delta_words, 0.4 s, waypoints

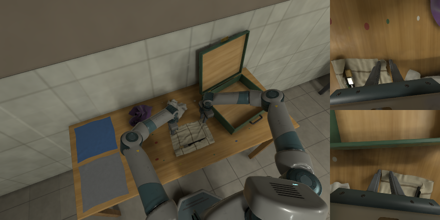R 241 1154 650, 0 100 0, 36 0 -93, 30. L 2 1154 560, 0 100 0, -36 0 93, 32. Base. Camera 1168, -3 84 54, 100 4 0

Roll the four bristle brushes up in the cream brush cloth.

R right 2 near 4 tipaway 0 close 10 L right 1 down 1 near 4 tipaway 0 close 9 B500500500
